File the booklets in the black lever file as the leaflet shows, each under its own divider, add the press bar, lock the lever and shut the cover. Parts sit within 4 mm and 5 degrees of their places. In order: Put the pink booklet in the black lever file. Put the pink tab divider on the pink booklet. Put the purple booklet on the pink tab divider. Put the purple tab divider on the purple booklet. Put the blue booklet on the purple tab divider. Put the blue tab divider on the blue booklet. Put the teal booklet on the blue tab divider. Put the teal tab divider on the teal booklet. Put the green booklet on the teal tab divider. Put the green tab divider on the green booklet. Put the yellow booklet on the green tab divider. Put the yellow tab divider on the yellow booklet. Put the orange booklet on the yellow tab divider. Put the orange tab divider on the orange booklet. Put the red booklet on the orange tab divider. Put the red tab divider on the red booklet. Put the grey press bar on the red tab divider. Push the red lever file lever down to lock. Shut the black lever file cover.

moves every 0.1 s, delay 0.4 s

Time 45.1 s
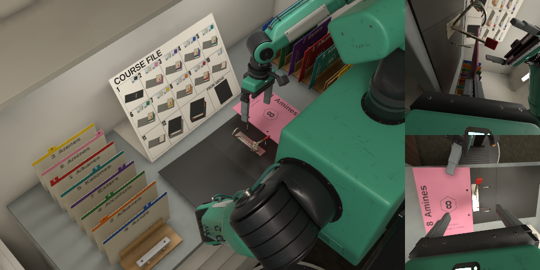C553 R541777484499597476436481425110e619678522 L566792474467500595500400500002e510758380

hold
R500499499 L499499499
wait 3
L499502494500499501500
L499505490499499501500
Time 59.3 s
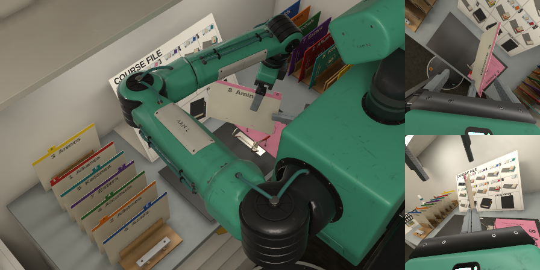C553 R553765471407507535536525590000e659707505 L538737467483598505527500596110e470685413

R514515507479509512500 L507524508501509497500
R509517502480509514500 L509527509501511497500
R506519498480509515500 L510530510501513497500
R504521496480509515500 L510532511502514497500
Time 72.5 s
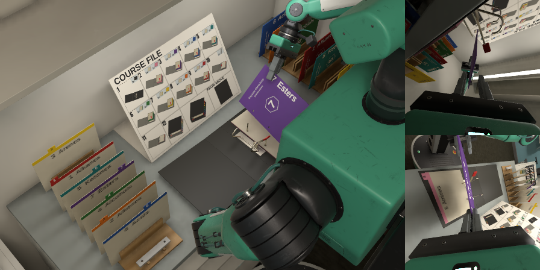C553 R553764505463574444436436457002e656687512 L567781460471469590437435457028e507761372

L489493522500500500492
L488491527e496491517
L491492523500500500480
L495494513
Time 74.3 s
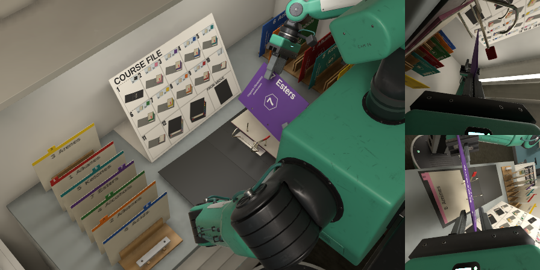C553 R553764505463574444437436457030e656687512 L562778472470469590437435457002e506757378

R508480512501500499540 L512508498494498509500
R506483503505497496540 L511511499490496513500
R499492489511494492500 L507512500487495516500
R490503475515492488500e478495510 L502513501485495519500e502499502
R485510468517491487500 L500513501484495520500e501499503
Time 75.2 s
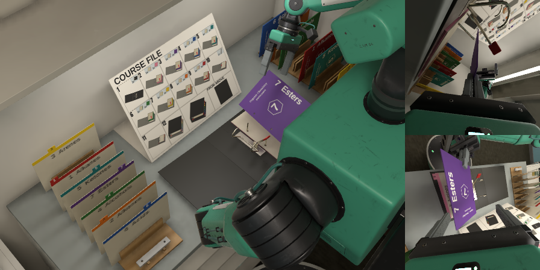C553 R553760502478586455434453442110e650683515 L566785472471481594463412471002e509758378

R484529477504498497500 L498510497489498513500
R488523484 L499507497492499509500
R494513492 L500504498
hold
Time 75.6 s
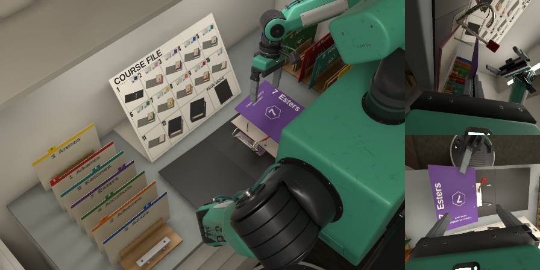C553 R545769489498596474436478426110e631687519 L566791473467495594490401492002e511758379

hold
L500499498
hold
hold
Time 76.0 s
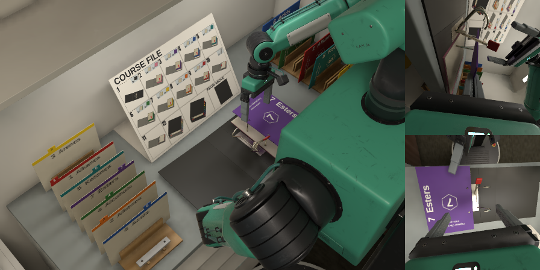C553 R541777484500597476437481425110e625691519 L566794473466501594500400502002e511758378

L497499497500500501500
L496499496
R500499498 L497500496499500500500
L499501497498500498500
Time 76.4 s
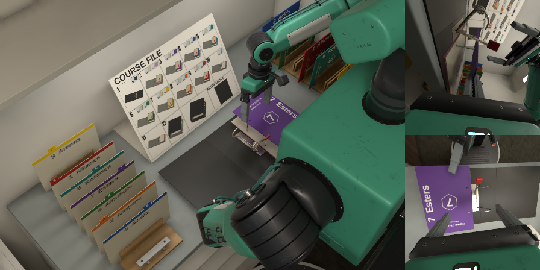C553 R541777484499597476437481425110e625691519 L566794472466501594500400501002e511758378

L499502498496500497500
L499502499495500496500
L500501499497500497500
hold
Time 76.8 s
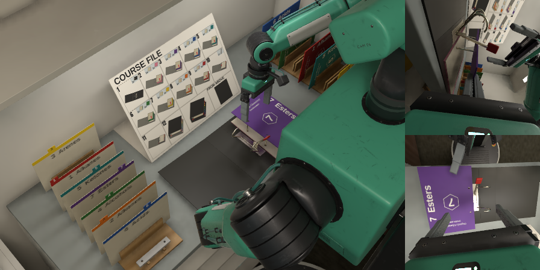C553 R541777484499597476437481425110e625691519 L565794472466503594500400503002e509759377

hold
hold
L500505499
L500511499
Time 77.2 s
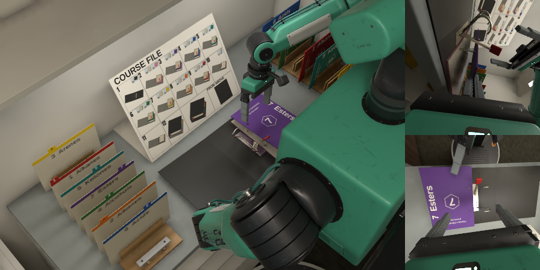C553 R541777484499597475437481425110e625691519 L565795471466509594496400508002e508759377

L500513499e505500503
L500511499500500500515
L500506499500500500506
L500502498
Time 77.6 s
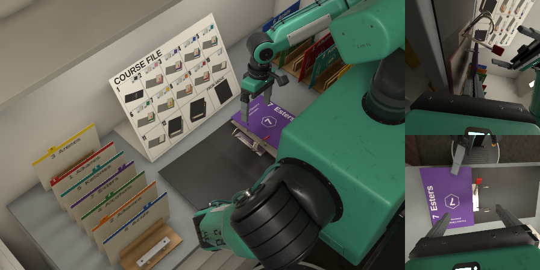C553 R541777484499597475437481425110e625691519 L565798472466509594496400508002e509759376

hold
hold
hold
R500499499501499500460 L501499497
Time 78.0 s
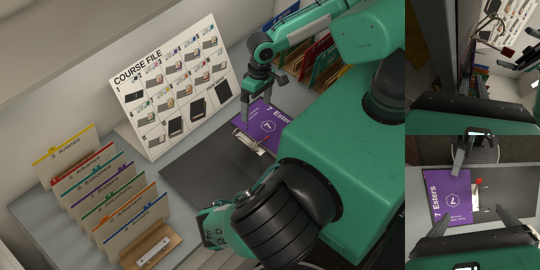C553 R541777484499597475437481425110e625691519 L565801472466509594496400508006e510759377

R502499500503496501460 L504497487
R505498501505493502460 L508494476501500500504
R508497502507489504460e506492501 L510491470
R509497502509485505464 L509488470500500499520
R510497504510482506500 L500487476496499496500
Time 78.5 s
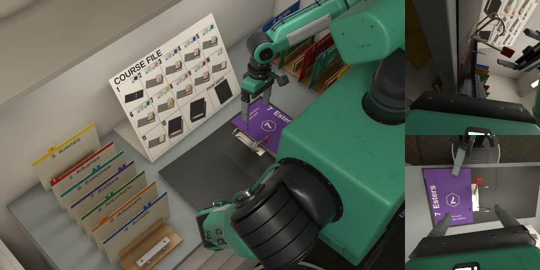C553 R541777484500597477439482423082e625691519 L565801470466509594496400508006e510760376

R510497505511482506500 L489485483491497492500e481500489
R510497505512482506500 L479480484487495488500e473498487
R511497504512481506500 L473476480483494485500e470498482
R510497503511481506500 L467473476482493484500e468497478
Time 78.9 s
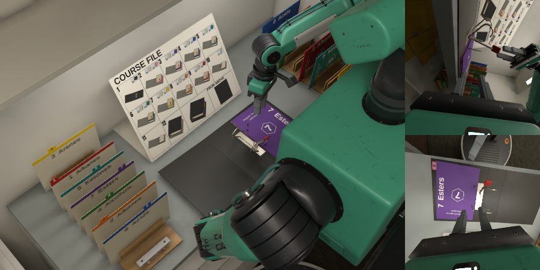C553 R545776486496599489456488411028e629688520 L568797458466512593493401510031e507762370

R510496503511482506500 L463472475482493484500e468494478
R510496504512482506500 L454475478483494487500e463490478
R511496504512481506500 L446478480485496490500e457485478
R510496504511481506500 L441480482486497492500e454481477
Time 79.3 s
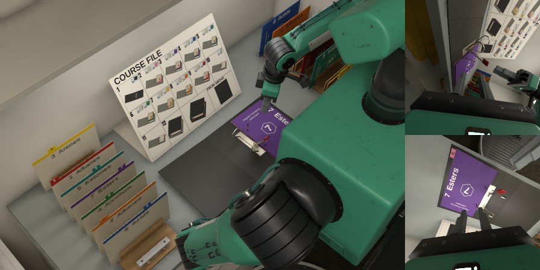C553 R549775488489599504483502401028e635686519 L557787451465540584472409531031e495761362

R509496504511482506500 L441481482487496492500e456479477
R509496503512482506500 L441481482487496493500e458476477
R511496502512481506500 L441480482487497493500e459472477
R510495502511481506500 L442480482488497493500e460469477
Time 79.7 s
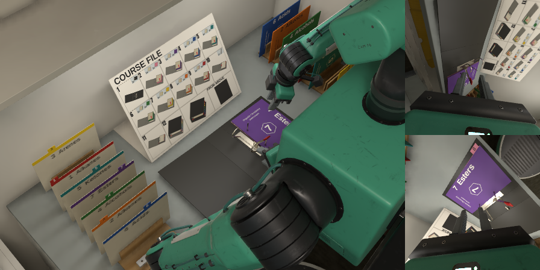C553 R553774490479597514506516402028e641685518 L539779443468562572457423547031e482757355

R510495502511481506500 L442480482487496493500
R509495502511482506500 L442481482487497493500
R510496502511482507500 L441482482486497493500
R509495502512481507500 L439484484485497493500
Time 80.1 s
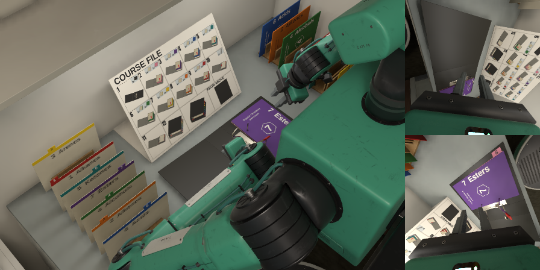C553 R557773492466591523530534411028e651683515 L514770436473577557447438558031e464747345

R510495502512481506500 L438487486483496494500
R510495501511482506500 L438494490481497495500
R510495502511482506500 L436498493479497496500
R509496501510483506500 L437501496478497497500
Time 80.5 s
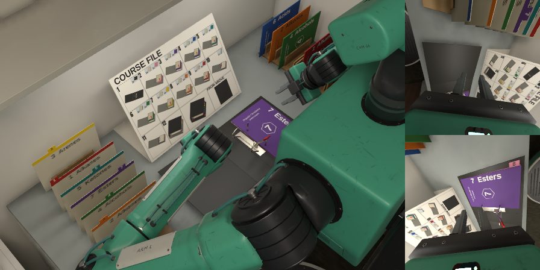C553 R561771493451583526549551429028e663682510 L489762429479589540438456566031e449733335

R508496501509485505500 L441503497478498498500
R506497500507489504500 L453503498482498498500
R504497500505492503500 L467502498487499499500
L482501498493499500500
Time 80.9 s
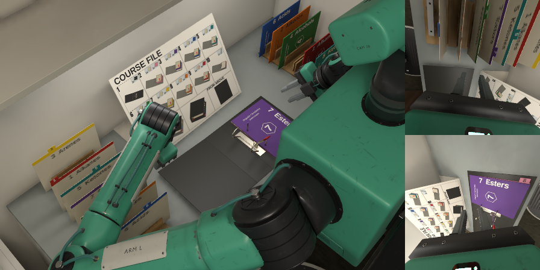C553 R566769495437574524561566456028e676678502 L459760426485599508433484572031e440718334

hold
hold
hold
hold
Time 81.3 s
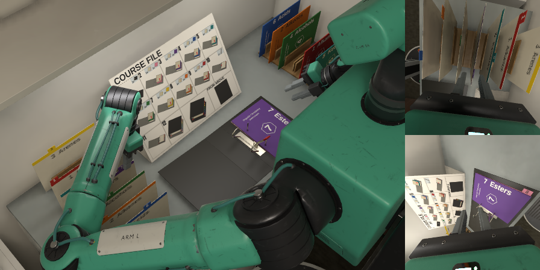C553 R567769495431569521563572469028e680677499 L444761426488599488431500572031e438714341

hold
R501500499
L501500499
hold
hold
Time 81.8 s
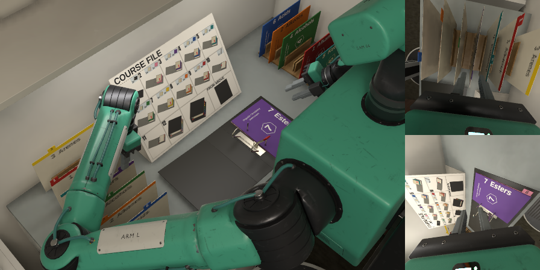C553 R567769495431569521562572469028e680677499 L444761426487598488431500572031e438714341

hold
L498508498
L497518496
L496524495
L496525495501500500486
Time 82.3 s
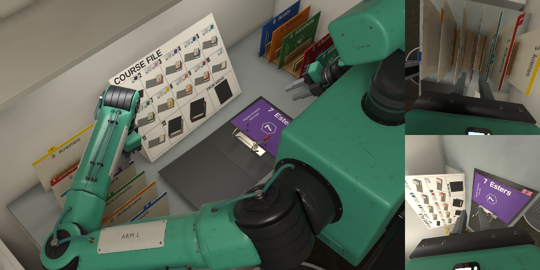C553 R568769495431569521562572469028e680677498 L444761426487598488431500572031e438714341

L497523495
L498519495500500500482
L498510497
hold
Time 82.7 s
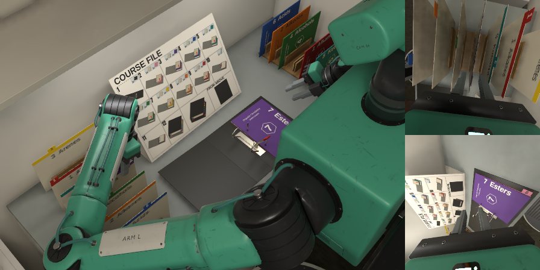C553 R568769495431569521562572469028e680677498 L443770425487598488431500572018e440717339

hold
hold
L499504499501500501500
R499499499 L499502499
